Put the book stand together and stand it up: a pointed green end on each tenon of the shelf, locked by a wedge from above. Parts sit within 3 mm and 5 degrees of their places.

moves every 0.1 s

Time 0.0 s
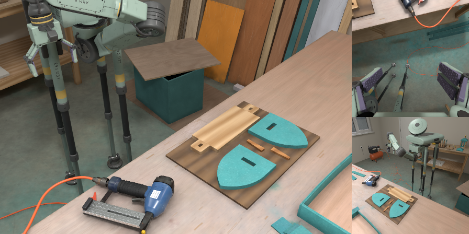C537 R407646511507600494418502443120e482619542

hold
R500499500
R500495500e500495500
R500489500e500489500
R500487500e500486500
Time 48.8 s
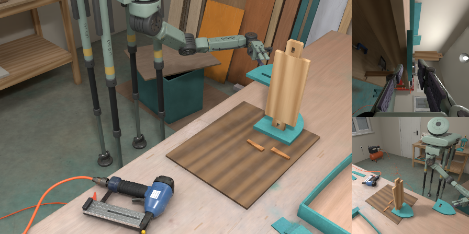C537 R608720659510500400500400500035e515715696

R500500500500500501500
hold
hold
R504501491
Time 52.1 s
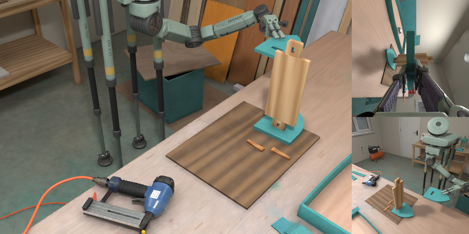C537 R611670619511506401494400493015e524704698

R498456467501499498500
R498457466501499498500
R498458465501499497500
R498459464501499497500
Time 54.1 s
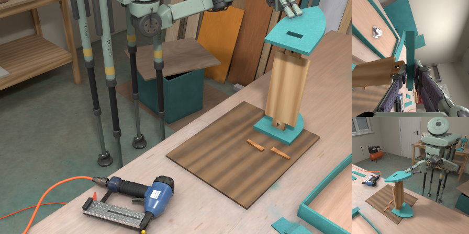C537 R598618545519522404476407474015e552648675

hold
hold
hold
R500499501498500500500
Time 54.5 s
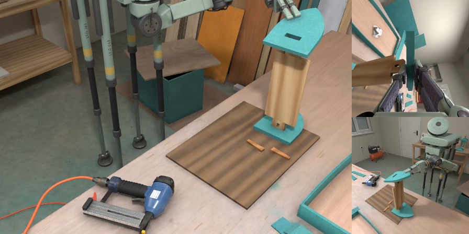C537 R597619544519523405476407473015e552647675

hold
hold
hold
R504502502
R508505505
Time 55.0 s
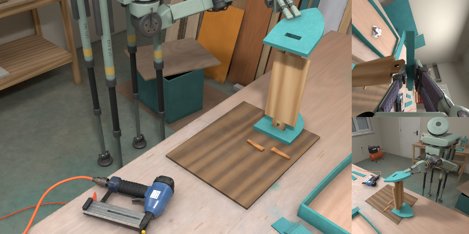C537 R597619544519522404476407474015e552648675

R508506505
R504506503
R502503502
R503501503
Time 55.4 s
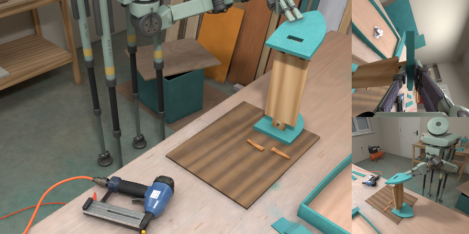C537 R600621546519522404476407474015e552651676

R504499505
R504499505
R503501504497500501500
R501504502494500503500
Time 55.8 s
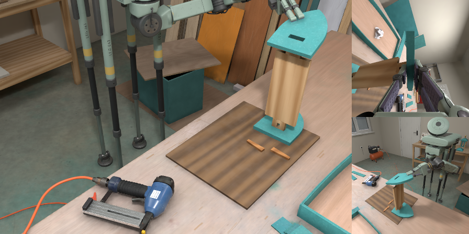C537 R601622548519521404476406475015e552652676

R501507501492501504500
R501508502491501505500
R502508502490500506500
R501508502490500507500
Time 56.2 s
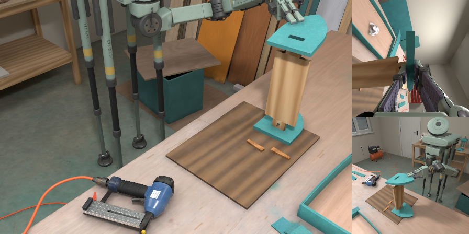C537 R602625548517511402483402486015e552662677

R502509502491501506500
R502509502491501506500
R501508502491500505500
R500506502493500504500
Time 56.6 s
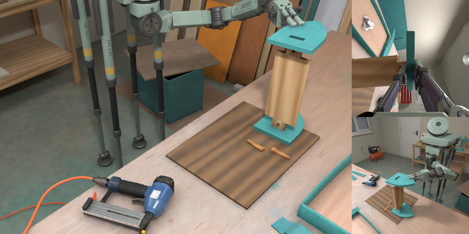C537 R602629549516500401492400499015e551672677

R500506501496500504500
R500506499498500504500
R500506499499500503500
R499505500500500502500
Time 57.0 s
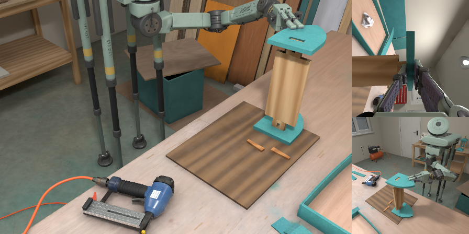C537 R603631549516497401497400502015e551676678

R499503500
hold
hold
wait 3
R501499500
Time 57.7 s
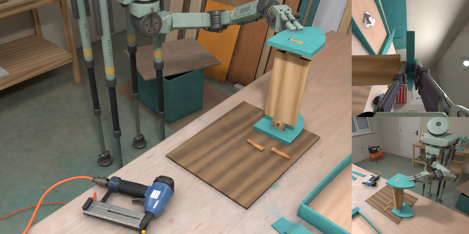C537 R602632549516498401498400502015e550675678

hold
R500499500
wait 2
R499507499499500501500
R499515498500500501500
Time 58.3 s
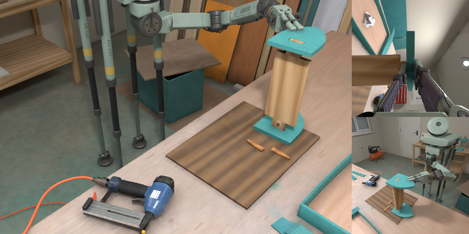C537 R602633549516498401498400502015e550676678

R499519498500500501500
R499517499
R499513500
R499508500
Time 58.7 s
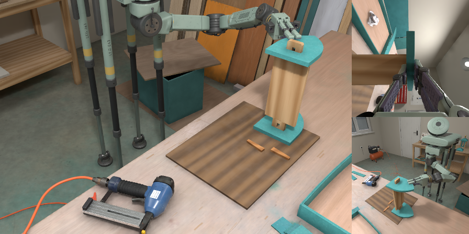C537 R602640548516499401499400501015e549680678

R499504500500500500500
hold
hold
hold
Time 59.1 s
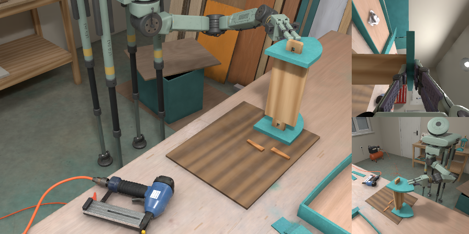C537 R602641548516498401500400502015e549681679

R494498493503500497500
R488495485506500495500e505479499
R482492480507500493500
R481491479507500493500
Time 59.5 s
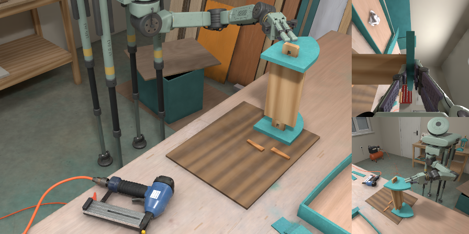C537 R597639542517505402493400494015e551673678

R479490478508500492500
R476489474508500491500
R472491471509501491500
R469492468510501490500
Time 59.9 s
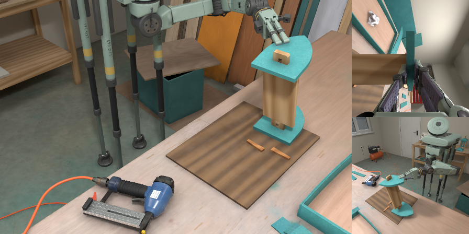C537 R586636531518517403481404480015e553654675

R469494467511500490500
R468497466511500489500
R470501468511500489500
R472503470511501489500e501477468
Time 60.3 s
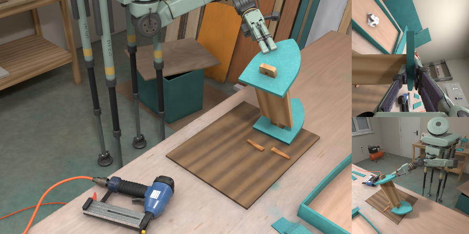C537 R574635517522530407467413464015e552632665

R474505472511501490500e504490466
R477509475511500490500e505496465
R479513477511500489500e506503465
R480516479512500488500e506507464
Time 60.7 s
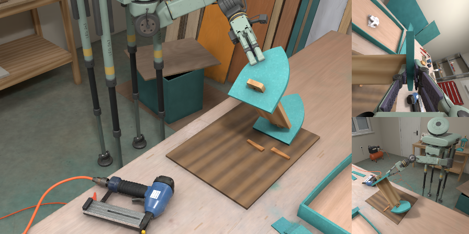C537 R563638506527541413455425451015e554629650

R483521481513500488500e504505465
R485522482513500488500e502504465
R484523482512500489500e499500466
R485525483512500489500e498502467
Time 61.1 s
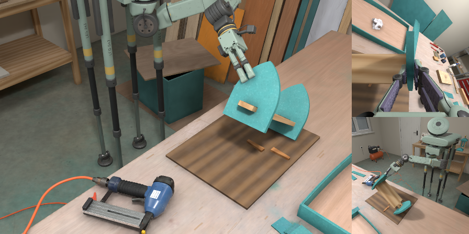C537 R557648498535552422444444438015e555631635

R487527486511500489500e498505468
R486529486511500489500e496503469
R487532486511500489500
R487533486512500489500
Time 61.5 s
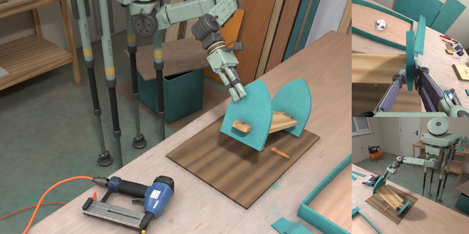C537 R551661492544558431437465430015e553631622

R487535487512500489500
R487535488511500490500e492507467
R488535488510500490500e494517467
R489532489509500491500e492515469
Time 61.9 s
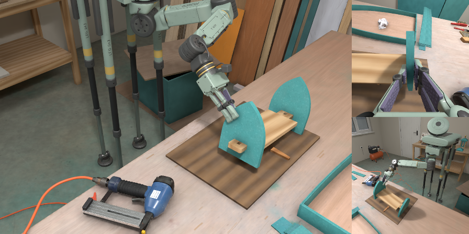C537 R547676486553562442434487426015e549634608

R490528491508501492500
R492520493506501494500
R495514496504500496500
R496511497503500497500
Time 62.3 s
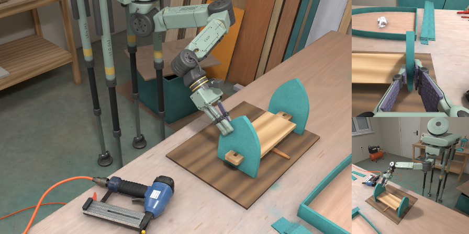C537 R543685484557563447433498426015e546637599

R498506498
R500501499501500499521
hold
hold
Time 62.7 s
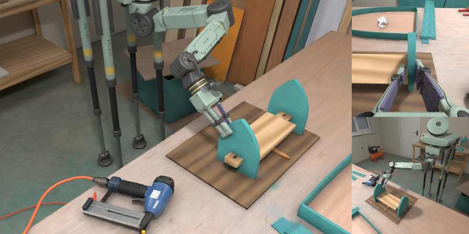C537 R543685483558563448433500426024e545637597

hold
hold
hold
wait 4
R500501500
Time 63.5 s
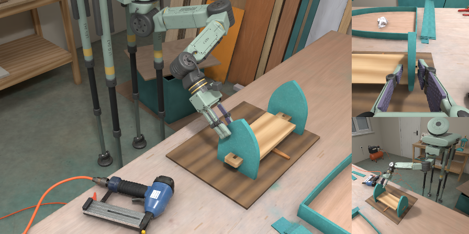C537 R543686483558563448433500426036e545637597

hold
R500501500
hold
hold
R493493506
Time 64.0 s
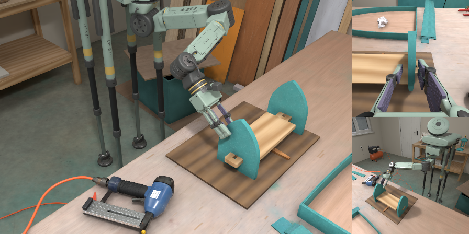C537 R543686483558563448433500426036e545637597

R488486513
R488481521
R495481527500500500503
R512489533
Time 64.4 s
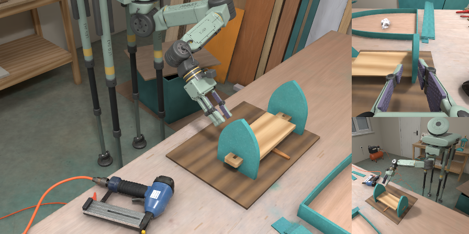C537 R539679493557563447432500426038e547632603

R529496538501500501504
R539501541
R540501542501500501500e514498553
R539501542502500501500e511499553
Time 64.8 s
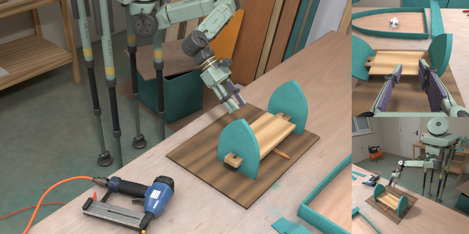C537 R555679510557564448432500426040e553631623

R539500541502500501504e507499551
R539501541e505502551
R538501540501501501500e502504551
R539501541e499505550
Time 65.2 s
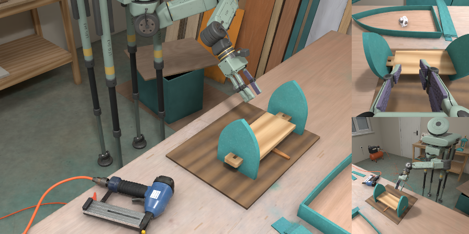C537 R571679527555566448431500427044e555632644

R538501540501500501500e496504547
R536501538502500501500
R533501534
R526501527
